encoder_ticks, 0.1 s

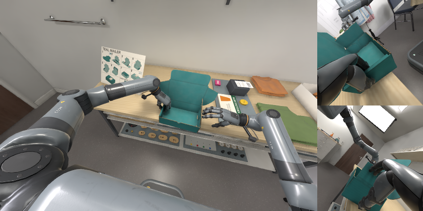R joints 11 39 -3 92 118 -79 -77, 512 -184 897, 7 68 -73, 8 72 69, 87, tips 16 -5 123, 28 98 125, 6 99 125, -17 98 121. L joints 55 48 -61 87 100 -62 -56, 574 96 841, 0 4 -100, 8 100 4, 3, tips 17 -38 122, 24 -57 124, 6 -58 124, -14 -58 121. Torso joints 656. Base. Camera 126 19 1408, 63 16 -76, 24 -97 0
2175,2496,2019,3094,3396,1144,1169,87,16,-5,123,28,98,125,6,99,125,-17,98,121,2675,2591,1354,3036,3189,1340,1406,3,17,-38,122,24,-57,124,6,-58,124,-14,-58,121,656,0,0,2048

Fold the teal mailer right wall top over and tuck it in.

2179,2490,2016,3092,3393,1149,1165,88,17,-5,123,28,99,125,6,99,125,-17,99,121,2675,2590,1353,3036,3187,1342,1408,0,24,-74,101,22,-35,113,6,-46,118,-14,-52,119,656,0,0,2048
